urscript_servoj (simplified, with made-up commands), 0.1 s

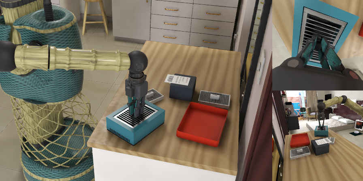R joints 133 42 53 100 -60 -81 -36, 740 -236 89, 0 0 -100, 99 -16 0, 17. Torso joints 411. Camera 1344 -1212 943, -44 71 -55, 85 53 1
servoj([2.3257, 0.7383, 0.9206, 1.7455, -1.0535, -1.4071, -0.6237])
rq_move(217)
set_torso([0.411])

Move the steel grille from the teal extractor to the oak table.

servoj([2.3313, 0.7346, 0.9225, 1.7402, -1.0471, -1.4136, -0.6255])
rq_move(255)
